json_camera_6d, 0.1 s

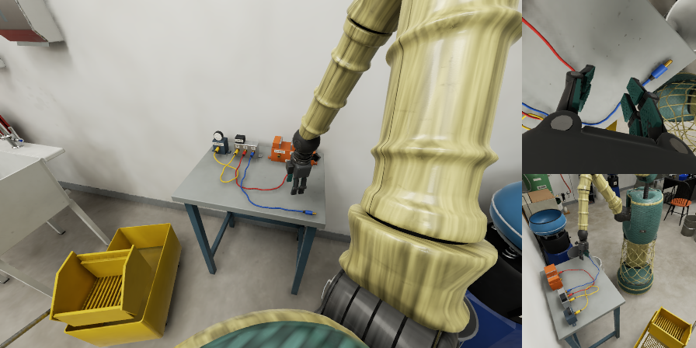R 140 43 797, -2 65 76, 17 75 -64, 56. Base. Head -40 39. Camera 628, 0 -78 -63
{"arm": {"position": [0.140, 0.043, 0.797], "rotation": [0.986, -0.115, 0.125, 0.168, 0.750, -0.640], "gripper": 0.056}, "base": [0.000, 0.000, 0.000], "head": [-0.697, 0.681]}

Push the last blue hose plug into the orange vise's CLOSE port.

{"arm": {"position": [0.166, 0.070, 0.775], "rotation": [1.000, -0.008, 0.016, 0.017, 0.722, -0.692], "gripper": 0.056}, "base": [0.000, 0.000, 0.000], "head": [-0.697, 0.681]}
